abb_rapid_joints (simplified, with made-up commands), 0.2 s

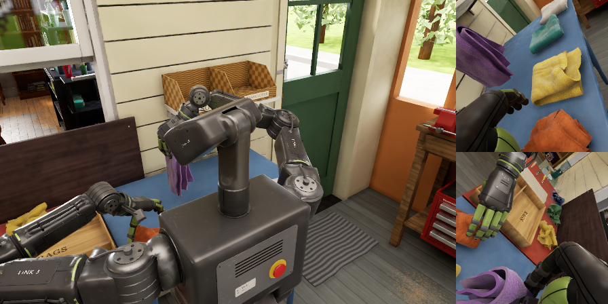R joints 104 35 -77 93 110 -72 -32, 485 -53 1040, 23 -1 -97, 3 100 0, 4, tips 14 33 125, 20 52 126, 6 51 127, -13 47 122, -27 49 109. L joints 84 61 -78 138 79 -57 14, 352 103 889, 10 -4 -99, -44 90 -8, 96, tips 15 23 117, 21 -114 118, 4 -115 119, -12 -116 116, -28 -113 96. Torso joints 298. Base. Camera -412 290 1536, 75 -48 -46, -55 -84 -2
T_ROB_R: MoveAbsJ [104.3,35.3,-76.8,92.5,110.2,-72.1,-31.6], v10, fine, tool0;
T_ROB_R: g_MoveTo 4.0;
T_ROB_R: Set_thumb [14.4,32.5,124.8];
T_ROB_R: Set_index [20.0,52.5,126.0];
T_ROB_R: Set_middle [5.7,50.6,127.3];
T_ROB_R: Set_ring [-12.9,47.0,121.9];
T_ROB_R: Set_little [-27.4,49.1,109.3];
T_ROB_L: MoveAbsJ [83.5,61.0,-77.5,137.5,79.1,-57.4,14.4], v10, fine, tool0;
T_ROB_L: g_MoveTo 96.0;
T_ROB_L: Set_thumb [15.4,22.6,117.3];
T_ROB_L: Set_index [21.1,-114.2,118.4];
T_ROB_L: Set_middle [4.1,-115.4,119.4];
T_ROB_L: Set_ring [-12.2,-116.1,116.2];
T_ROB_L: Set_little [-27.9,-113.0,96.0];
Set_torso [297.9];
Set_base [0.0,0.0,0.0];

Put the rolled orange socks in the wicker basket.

T_ROB_R: g_MoveTo 0.0;
T_ROB_R: Set_thumb [18.6,67.1,109.4];
T_ROB_R: Set_index [19.7,33.7,117.7];
T_ROB_R: Set_middle [5.3,37.9,120.3];
T_ROB_R: Set_ring [-12.9,46.8,121.9];
T_ROB_R: Set_little [-27.1,49.5,109.2];
T_ROB_L: MoveAbsJ [82.3,58.6,-79.0,136.7,76.9,-58.6,15.7], v100, fine, tool0;
T_ROB_L: Set_thumb [15.4,21.5,117.7];
T_ROB_L: Set_index [21.1,-115.1,118.9];
T_ROB_L: Set_middle [4.1,-115.8,120.4];
T_ROB_L: Set_ring [-12.3,-115.8,116.4];
T_ROB_L: Set_little [-27.9,-112.9,96.2];
